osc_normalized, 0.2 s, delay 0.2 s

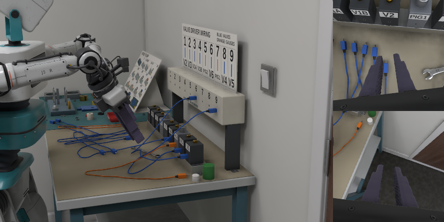R 512 -372 221, 44 25 -86, 49 -87 0, 23. L 431 291 99, 42 26 -87, 53 -85 0, 23. Base. Camera 635 -1699 626, -3 97 -24, 100 2 -2

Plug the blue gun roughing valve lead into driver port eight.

[0.000, 0.000, 0.000, 0.000, 0.000, 0.000, 0.64, -0.053, -0.009, -0.080, 0.038, -0.090, -0.001, 0.64, 0.000, 0.000, 0.000]
